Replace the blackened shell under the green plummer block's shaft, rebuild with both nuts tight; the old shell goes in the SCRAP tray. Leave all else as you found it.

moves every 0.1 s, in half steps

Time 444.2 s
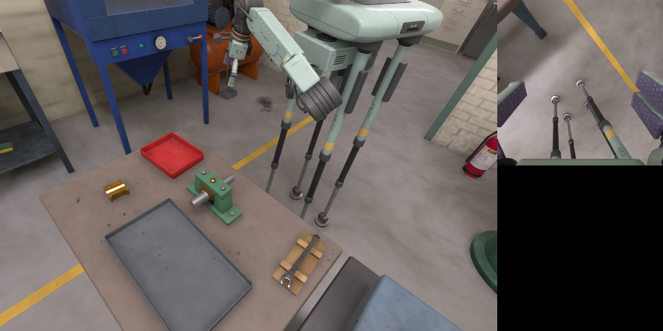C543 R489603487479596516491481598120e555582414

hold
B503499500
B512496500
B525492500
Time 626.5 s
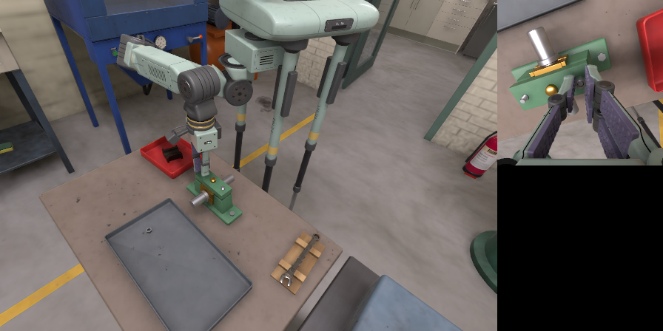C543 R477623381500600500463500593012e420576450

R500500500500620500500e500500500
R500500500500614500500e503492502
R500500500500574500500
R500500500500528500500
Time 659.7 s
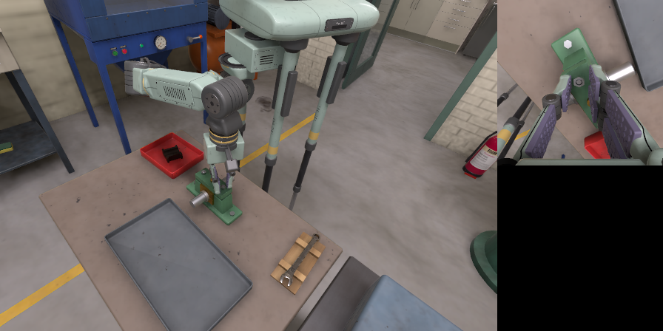C543 R492622368500600500408500460021e430585429

R502500501500380500500e500496503
R500500500500380500500e499494504
R500500500500378500500e500494503
R500500500500376500500
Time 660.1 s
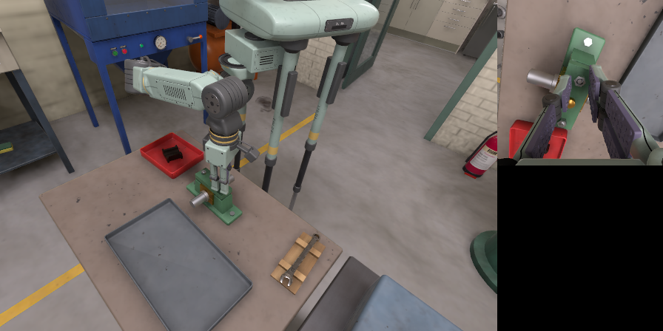C543 R492622368500600500471500404021e430584429

R500500500500380500500e500498500
R500500500500378500500
R500500500500376500500e500492503
R500502500500376500500
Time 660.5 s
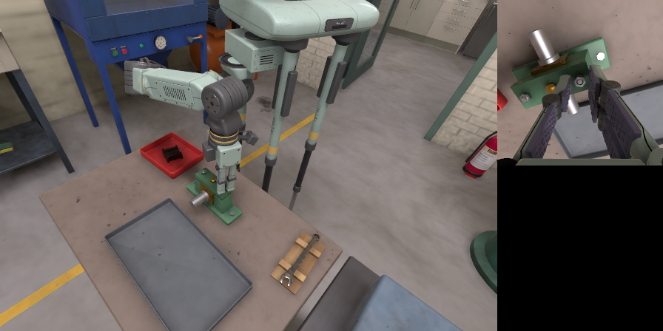C543 R492622368500600500555500417021e430585429

R498500499499378502500e502496501
R500500500500380500500e502498501
R500500500502378501500e501500498
R500504500500378500500e500500500
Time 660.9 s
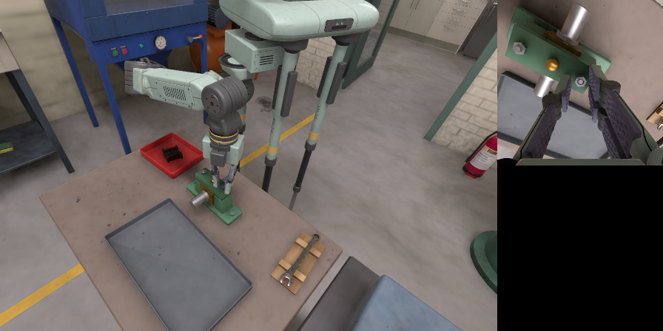C543 R492622368500600500599500488021e430585429

R500508500500384500500
R500506500500428500500
R501502498500472500500
R500500500
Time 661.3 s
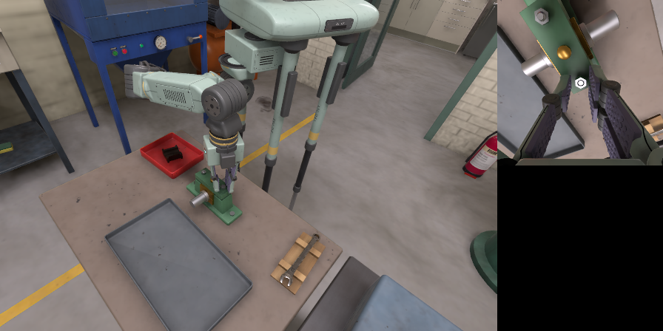C543 R492623368500600500595500531021e430587428

hold
R500500500500500500488
hold
hold
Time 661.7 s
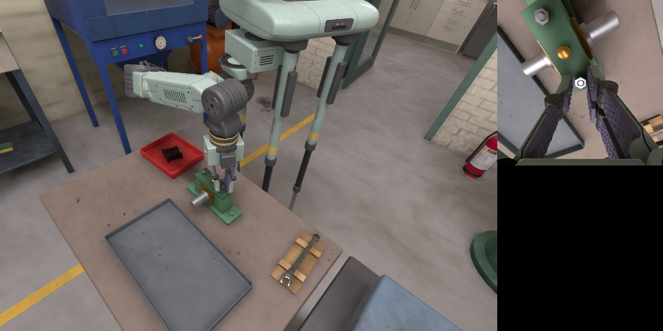C543 R492623368500600500595500531017e430587428

hold
R498500499500508500500
R500500500500550500500
R500500500500594500497
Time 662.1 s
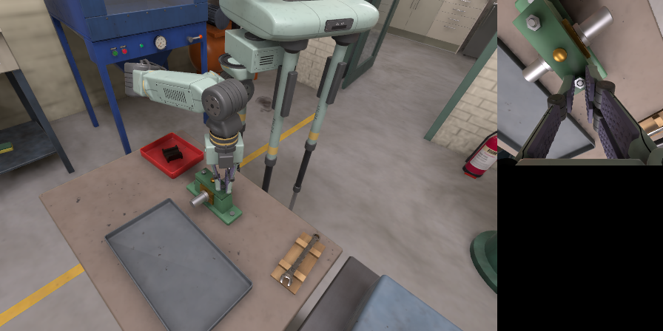C543 R492623368500600500600500509012e430586429

R500500500500618500497
R500500500500622500497
R500500500500622500505e507454520
R500500500500624500500e505470514
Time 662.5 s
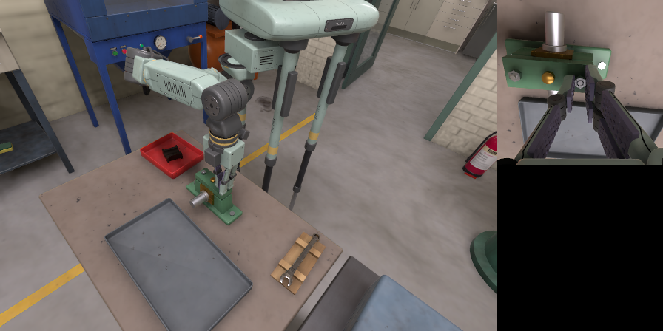C543 R492623368500600500579500438012e431578432

R500500500500622500500e502486507
R500500500500622500500e500506497
R500500500500622500500e500498500
R500500500500622500500e500504497
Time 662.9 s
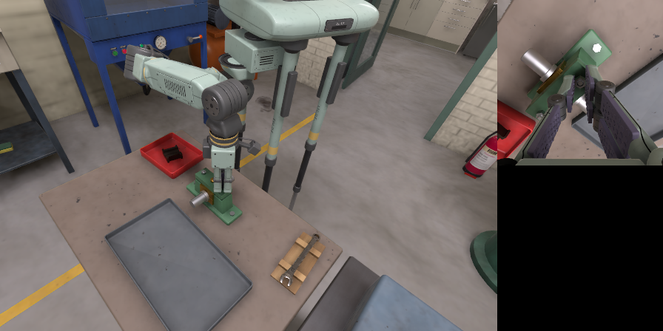C543 R492623368500600500493500400012e431577433

R501500498500624500500e500494503
R500500497500624500500e498504499
R500500497499622502500e500494503
R500500497499620502500e500502500
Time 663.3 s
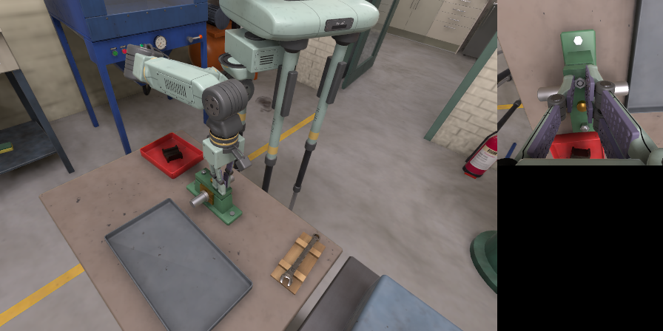C543 R492623368500600500419500441012e431576433

R500500497497620500500e499500502
R500500497498624499500e497508498
R500500497498624499500e500496503
R500500497500622500500e500502500
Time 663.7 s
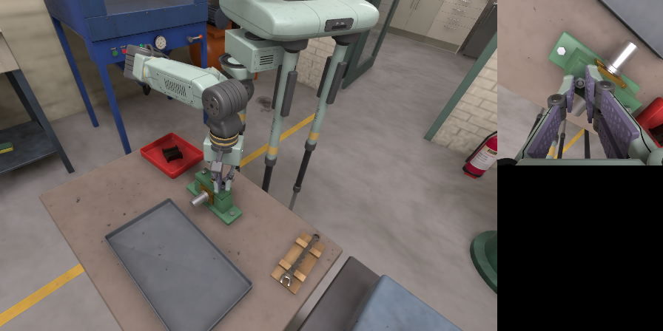C543 R492623368500600500403500524012e431577433

R498500499499622502500e500496503
R498500499499624502500e498502499
R498500499500622500500e500494503
R498500499500622500500e500502500
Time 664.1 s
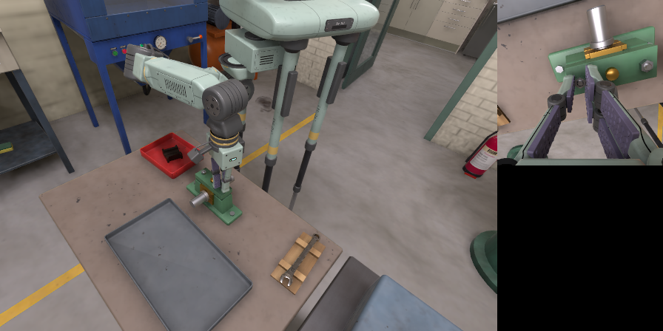C543 R492623368500600500456500590012e431576433

R498500499500622500500
R498500499500614500500e500500500
R498500499500576500500e496510495
hold
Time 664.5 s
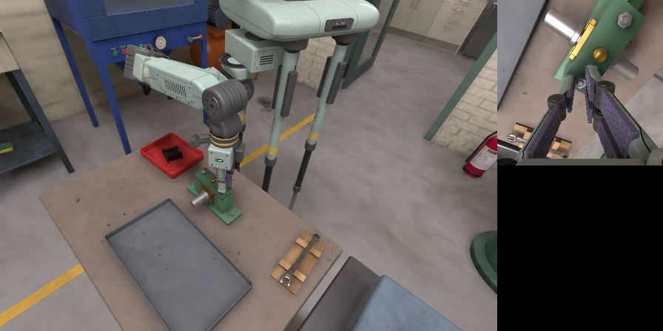C543 R492623368500600500520500598012e431577433

R498500499499506502500
hold
hold
R498500499500498500510
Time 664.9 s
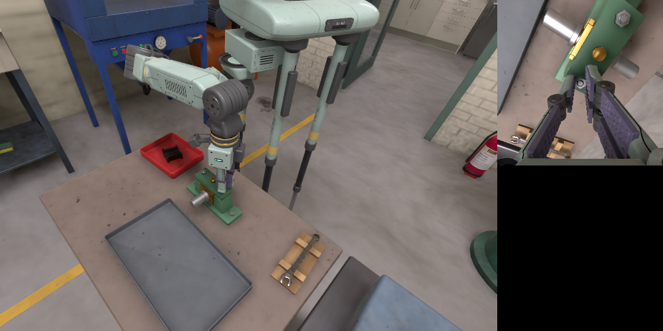C543 R492623368500600500521500598012e431577433

R498500499500498500509
hold
hold
R499500502500492500500
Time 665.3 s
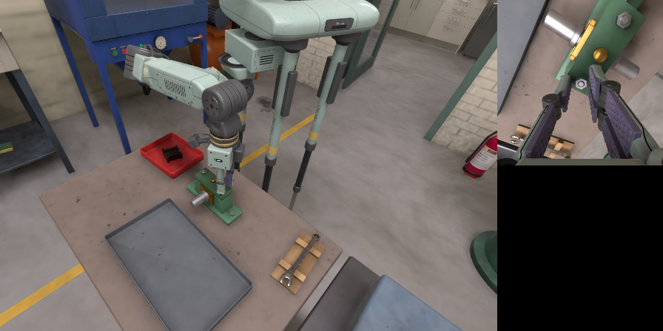C543 R492623368500600500520500598021e431577433

R499496502500452500500
R500492500500408500500
R503492500500382500500e497540480
R502498501500376500500e498542479
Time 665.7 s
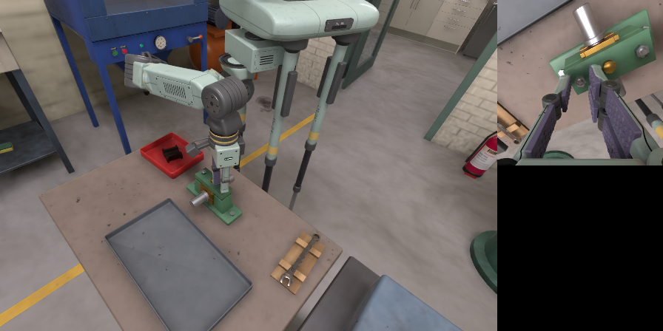C543 R492622368500600500458500591021e430581431

R500500500500376500500e498526489
R500500500500376500500e500506497
R500500500499376502500e499498502
R500500500499378502500e500498500
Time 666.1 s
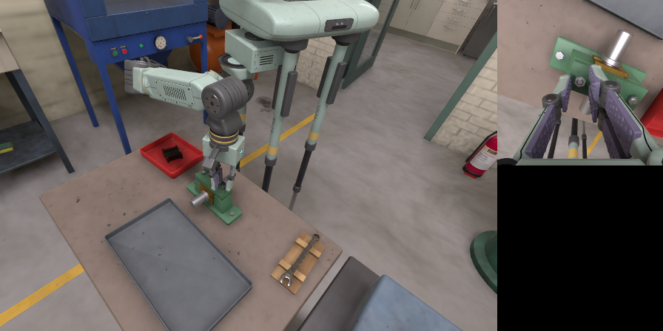C543 R492622368500600499403500526021e430585429

R500500500500378500500e500504497
R500500500502376501500e502496501
R500500500500380500500
R500500500500380500500e500496503
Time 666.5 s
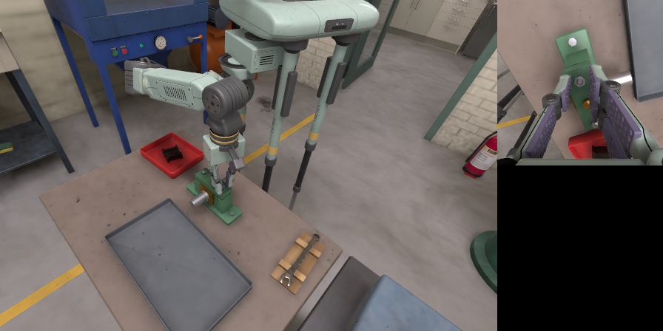C543 R492622368500600500412500452021e430585429

R500500500500376500500
R500500500499378502500e499496502
R500502500500380500500e500498500
R499500502502380501500e500500500
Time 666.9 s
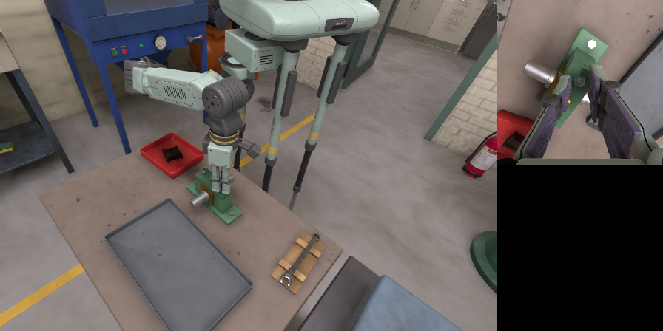C543 R492622368500600500491500400021e430585429

R500500500502376501500e500500500
R500500500500378500500e500500500
R500500500500376500500e499494504
R500500500500378500500
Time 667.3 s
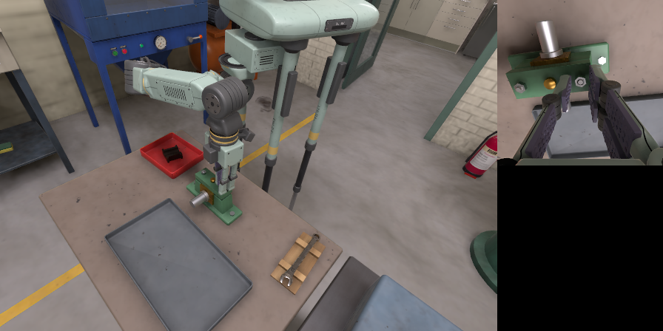C543 R492622368500600500563500422021e430585429

R500500500500378500500e502494501
R500502500500378500500
R500504500500376500500e502494501
R500508500500386500500e500500500
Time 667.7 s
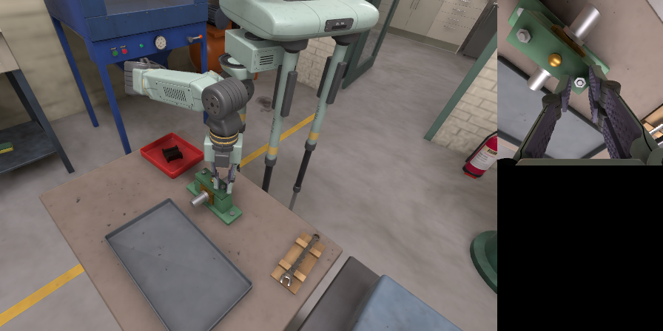C543 R492623368500600500600500508021e430585429

R498506499500426500500
R500502500500470500500
hold
hold
R500500500500500500488
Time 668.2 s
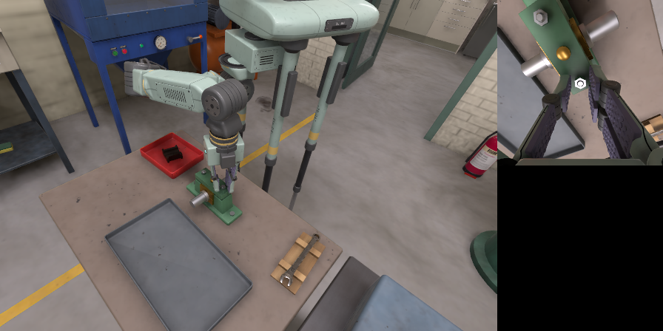C543 R492623368500600500595500531021e430586429

hold
hold
hold
R500500500500510500500
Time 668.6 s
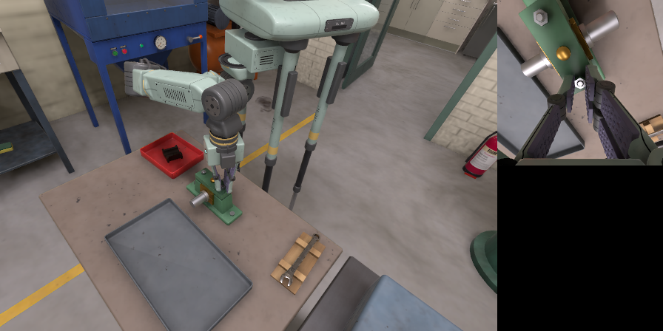C543 R492623368500600500595500531013e430586429

R500500500500550500500
R500500500500592500497
R500500500500616500500
R500500500500620500500
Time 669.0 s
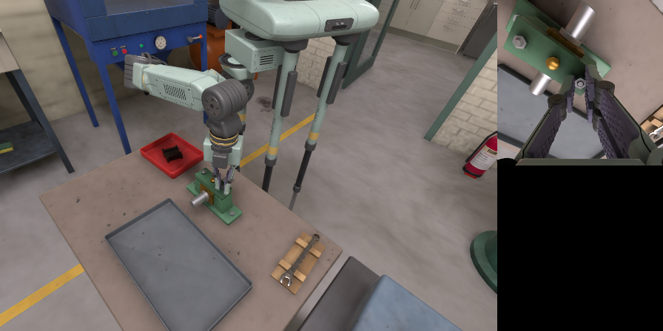C543 R492623368500600500597500477012e430581431

R500500500500624500500e505470514
R500500500500622500500e502484507
R500500500500624500500e500494503
R498500499500620500500e502498501
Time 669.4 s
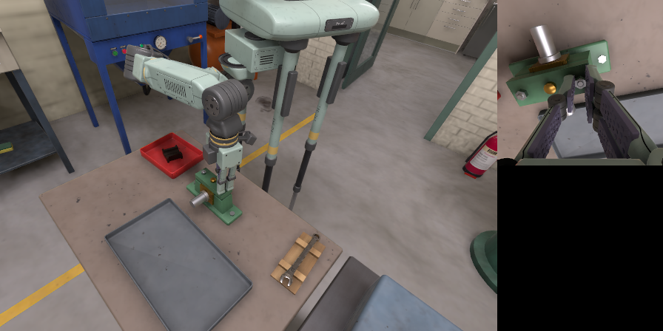C543 R492623368500600500545500411012e431577433

R498500499500622500500e500502500
R498500499500620500500e500500500
R498500499500624500500e498508496
R498500499499624502500e500498500
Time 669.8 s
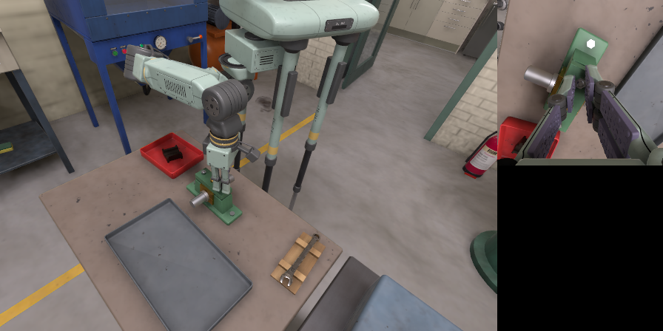C543 R492623368500600500460500408012e431577433

R498500499499622502500e500500500
R498500499500624500500e500494503
R498500499500624500500e500502500
R498500499500624500500e500496503
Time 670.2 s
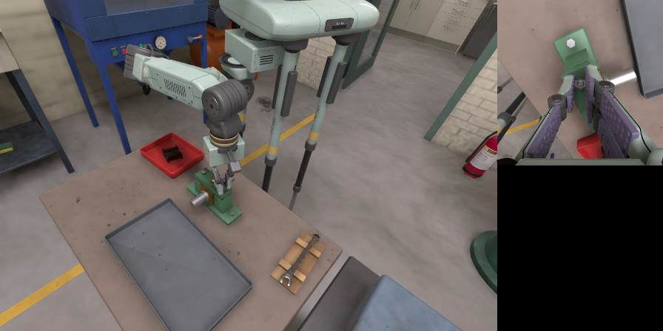C543 R492623368500600500404500472012e431577433

R497500500499622502500e500502500
R497500500499622502500e500494503
R497500500500622500500e498504499
R497500500500622500500e500496503
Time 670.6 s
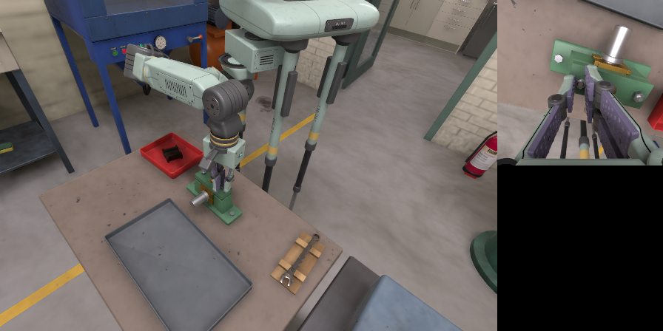C543 R492623368500600500417500556012e431577433

R499500502500620500500e500506497
R499500502500622500500e502496501
R499500502500620500500e500502497
R499500502500614500500e502494501
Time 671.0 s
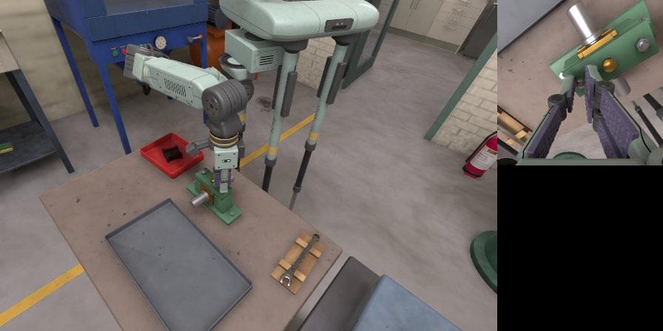C543 R492624368500600499489501599012e431577433

R499500502500574500500
hold
hold
hold
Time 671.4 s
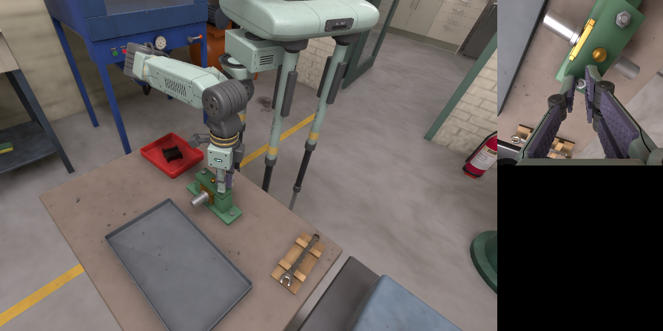C543 R492624368500600499522501598012e431576434

R500500500502500501510
hold
hold
R499500502500498500500
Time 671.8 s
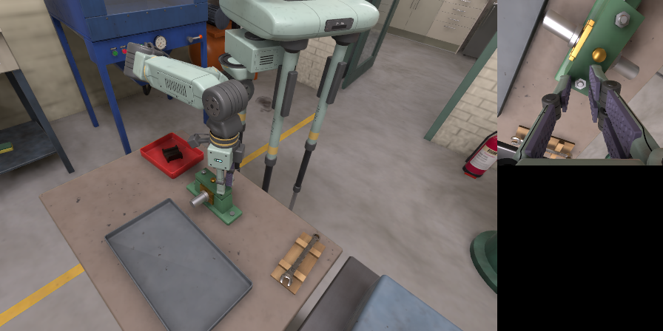C543 R492623368500600500522500598022e431575433

hold
hold
R501498498500474500500
R501494498500428500500
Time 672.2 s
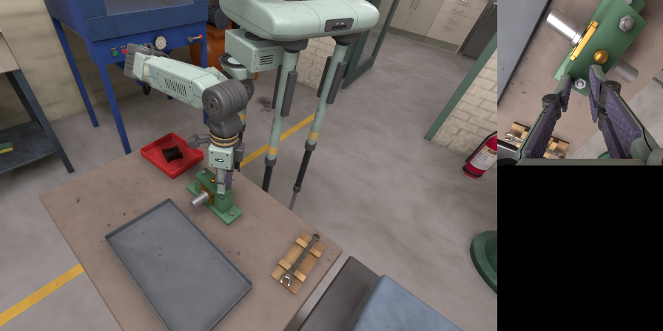C543 R492623368500600500508500600022e431576433

R500492500500392500500
R500496500500380500500e494542481
R500500500500378500500
R500502500500378500500
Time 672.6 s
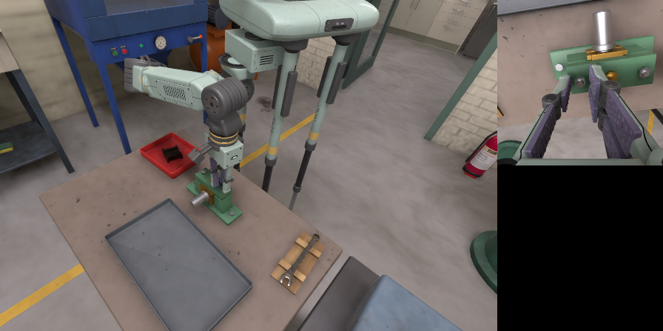C543 R492622368500600500430501572022e430584430

R502500501502378501500e501506496
R502500501500378503500
R500498500499378502500e500494503
R500500500500378500500e499500502
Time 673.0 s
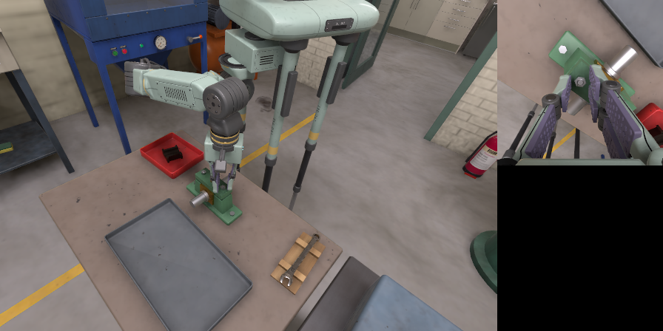C543 R492622368500600499400499493022e430585429

R500500500500376500500e501488506
R500500500500378500500
R498500499502378501500e500496503
R500500500502378501500e501502498
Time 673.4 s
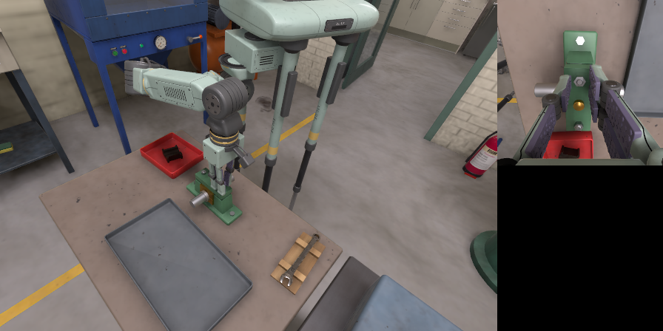C543 R492622368500600500441500419022e430585429

R500500500500378500500e500498500
R500500500500378500500e499498502
R500500500500378500500
R500500500500378500500e500500500
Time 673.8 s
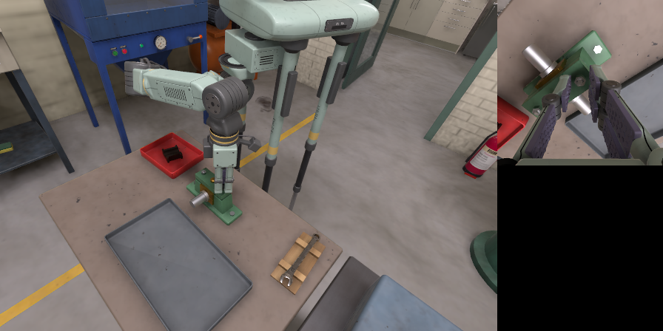C543 R492622368500600499524499403022e430585429

R500500500500378500500
R499500502502378501500e500492503
R500502500502378501500e501500498
R500500500500380500500e501488506
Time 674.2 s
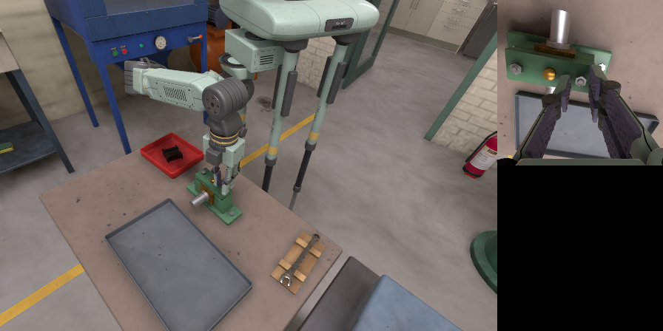C543 R492622368500600500590500456022e430585429

R500502500500378500500
R500506500500378500500e499516494
R501508498500404500500e497512498
R500504500500450500500e499498502
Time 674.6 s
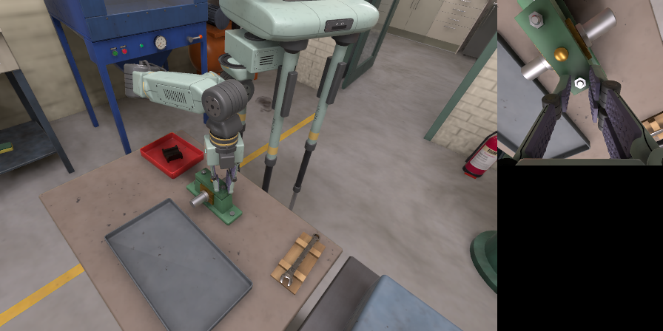C543 R492624368500600500596500529022e430587429

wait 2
R500500500500500500500
R500500500
hold
R500500500500500500488
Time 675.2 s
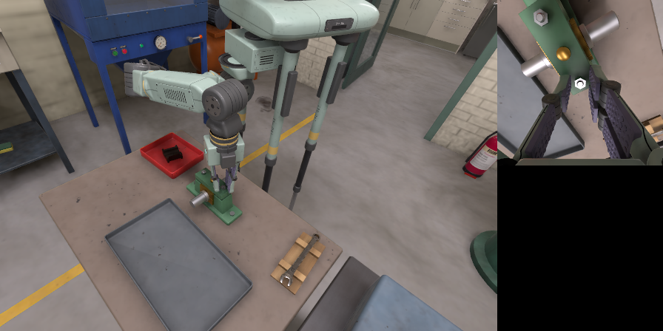C543 R492623368500600500595500531022e429586429

hold
hold
hold
hold
hold
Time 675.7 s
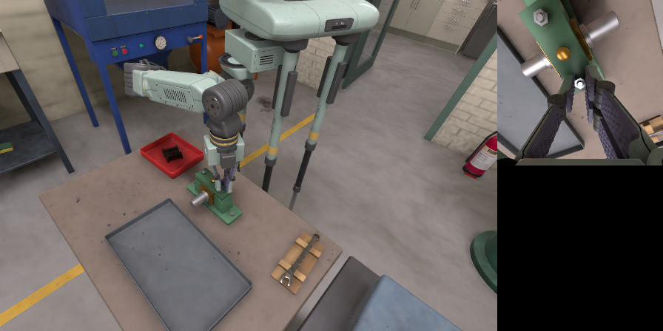C543 R492623368500600500595500531012e429586429

R500500500500526500497
R500500500500572500497
R500500500500608500497
R500500500500622500497
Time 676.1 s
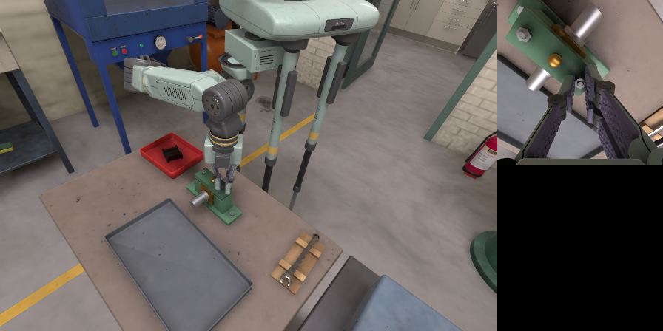C543 R492623368500600500599500489012e430582430

R500500500500624500497
R500500500500622500497e505470514
R500500500500622500497e502486507
R500500500500622500500e500496503
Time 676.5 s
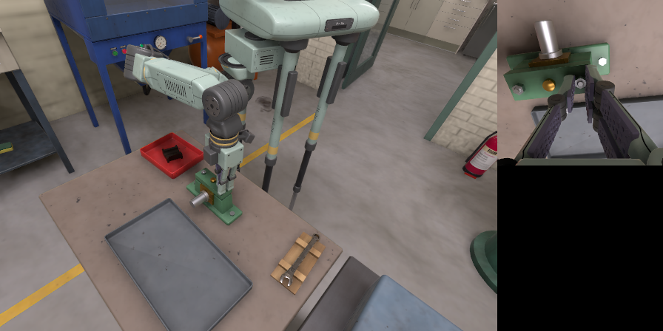C543 R492623368500600500563500423012e431577433

R500500500500620500500e500500500
R500500500500622500500e498506499
R498500499500622500500e500502500
R498500499500622500500e498504499
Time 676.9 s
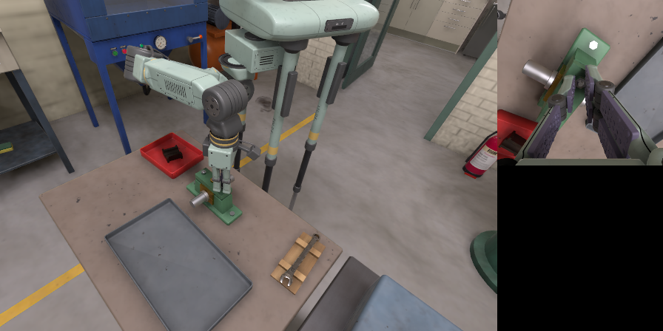C543 R492624368500600500472500404012e431577433

R498500499499624502500e499498502
R498500499499622502500e499500502
R498500499499620502500e500494503
R498500499500620500500e499500502
